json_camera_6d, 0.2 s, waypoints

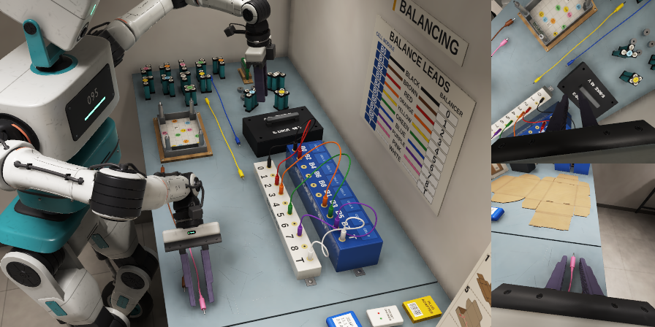R -100 308 1154, 17 98 -9, -97 15 -18, 30. L 49 -205 1513, 8 79 61, 24 -61 76, 24. Base. Camera 982, 0 -78 -63
{"right": {"position": [-0.100, 0.308, 1.154], "rotation": [0.162, -0.118, -0.980, -0.972, 0.151, -0.179], "gripper": 0.030}, "left": {"position": [0.049, -0.205, 1.513], "rotation": [-0.966, -0.086, 0.243, 0.244, -0.607, 0.756], "gripper": 0.024}, "base": [0.000, 0.000, 0.000]}

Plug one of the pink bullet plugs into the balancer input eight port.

{"right": {"position": [-0.100, 0.308, 1.154], "rotation": [0.162, -0.116, -0.980, -0.972, 0.151, -0.178], "gripper": 0.000}, "left": {"position": [0.050, -0.205, 1.512], "rotation": [-0.967, -0.074, 0.244, 0.237, -0.610, 0.756], "gripper": 0.024}, "base": [-0.001, 0.000, 0.000]}
